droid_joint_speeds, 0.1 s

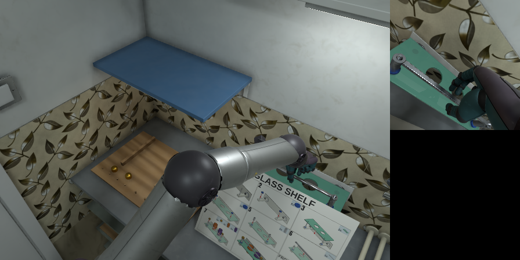R joints 20 44 6 69 0 30 -18, 716 -175 1064, -1 -12 -99, 100 -2 -1, 24, tips 15 27 124, 24 66 125, 6 66 125, -10 40 66, -22 40 58. Torso joints 743. Base. Camera 24 -288 1834, 59 44 -68, 60 -80 0

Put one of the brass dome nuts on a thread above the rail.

[0.01, -0.02, 0.00, 0.00, 0.00, 0.02, -0.01, 0.68, 0.000, -0.051, 0.000, 0.000, 0.051, 0.000, 0.000, 0.051, 0.000, 0.000, 0.000, 0.000, 0.000, 0.000, 0.000, 0.000, 0.000, 0.000, 0.00]
